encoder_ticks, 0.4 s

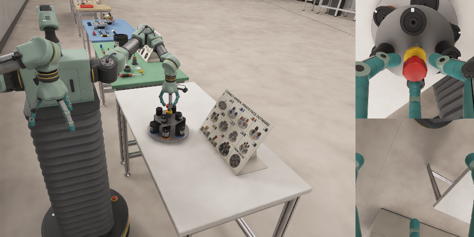R joints 109 15 -75 104 -113 130 138, 384 -9 378, 0 0 -100, 0 100 0, 142, tips 0 -82 147, 71 41 147, -71 41 147. L joints 67 140 -87 133 -109 82 -47, 59 538 179, 0 0 -100, 96 -29 0, 45, tips 0 31 146, 26 -15 146, -26 -15 146. Torso joints 437. Base. Camera 1247 61 866, -78 35 -52, 38 92 5
3294,2214,1192,3235,762,3525,3622,142,0,-82,147,71,41,147,-71,41,147,2815,3636,1055,3564,805,2987,1511,45,0,31,146,26,-15,146,-26,-15,146,437,0,0,2048

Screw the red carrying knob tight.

3294,2214,1192,3236,762,3525,3622,142,0,-82,147,71,41,147,-71,41,147,2905,3633,1049,3562,749,3096,2150,45,0,30,147,27,-16,147,-26,-16,146,436,0,0,2048
